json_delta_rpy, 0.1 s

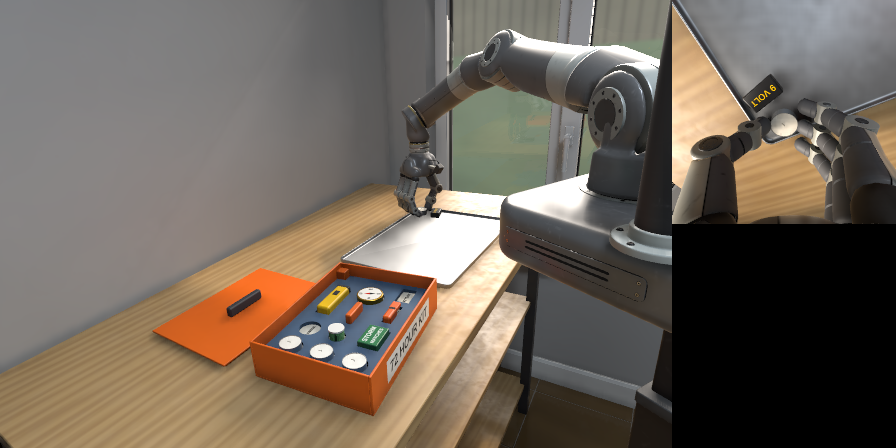R 792 -151 29, 0 0 -100, 1 100 0, 34, tips 0 -30 175, 30 26 178, 0 28 178, -30 28 177. Base. Camera -290 608 484, 86 -37 -35, -42 -90 -9

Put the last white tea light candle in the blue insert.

{"arm": {"position": {"x": -1.6, "y": 2.8, "z": 5.8}, "grip": 0.13}}
